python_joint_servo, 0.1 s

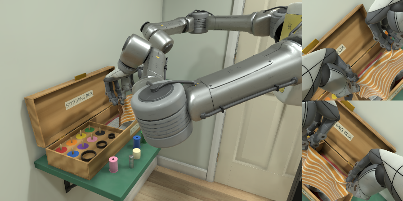R joints 79 42 -75 96 -126 71 -108, 646 -35 156, -4 1 -100, 100 9 -3, 0, tips 18 45 133, 24 59 135, 6 59 135, -11 54 132. L joints 56 45 -58 114 44 -78 58, 655 102 162, -6 0 -100, -95 30 6, 0, tips 17 -42 135, 25 -55 136, 6 -54 136, -12 -51 132. Torso joints 742. Base. Camera 296 808 498, 29 -87 -39, -95 -32 3
right.servo_j([1.383, 0.728, -1.304, 1.671, -2.195, 1.239, -1.891])
right.gripper.move(0.000)
right.move_thumb(0.018, 0.045, 0.133)
right.move_index(0.024, 0.059, 0.135)
right.move_middle(0.006, 0.059, 0.135)
right.move_ring(-0.011, 0.054, 0.132)
left.servo_j([0.981, 0.785, -1.011, 1.987, 0.765, -1.356, 1.019])
left.gripper.move(0.000)
left.move_thumb(0.017, -0.042, 0.135)
left.move_index(0.025, -0.055, 0.136)
left.move_middle(0.006, -0.054, 0.136)
left.move_ring(-0.012, -0.051, 0.132)
torso.move(0.742)
base.move(0.000, 0.000, 0.000)

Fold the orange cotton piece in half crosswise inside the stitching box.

right.servo_j([1.386, 0.722, -1.305, 1.670, -2.148, 1.264, -1.904])
right.move_thumb(0.019, 0.058, 0.128)
right.move_index(0.023, 0.051, 0.132)
right.move_middle(0.006, 0.056, 0.133)
left.servo_j([0.993, 0.790, -1.006, 2.000, 0.827, -1.397, 1.019])
left.move_thumb(0.020, -0.063, 0.128)
left.move_index(0.022, -0.043, 0.132)
left.move_middle(0.006, -0.047, 0.133)
left.move_ring(-0.012, -0.052, 0.132)
